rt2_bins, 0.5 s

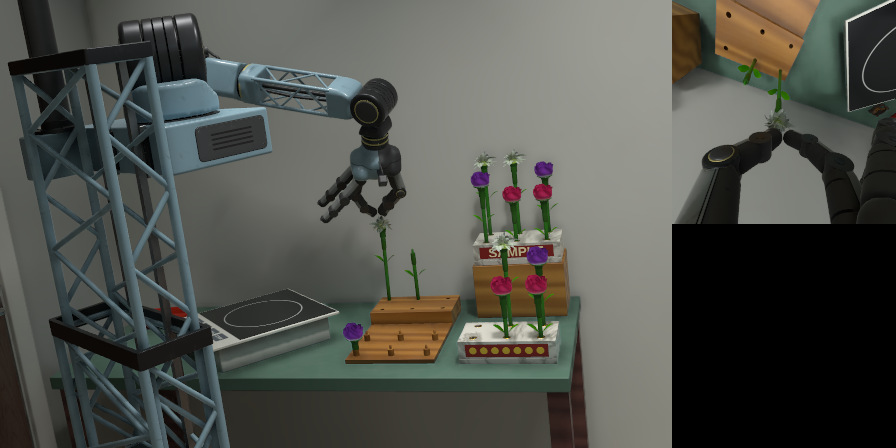R 619 120 264, 23 36 -91, -79 62 5, 0, tips 0 -15 175, 30 120 161, 0 9 176, -30 122 159. Camera -715 -1321 666, 63 75 -21, 74 -66 -13

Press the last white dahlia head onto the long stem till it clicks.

0 134 131 127 128 128 128 245 128 126 129 128 129 128 128 132 129 128 129 127
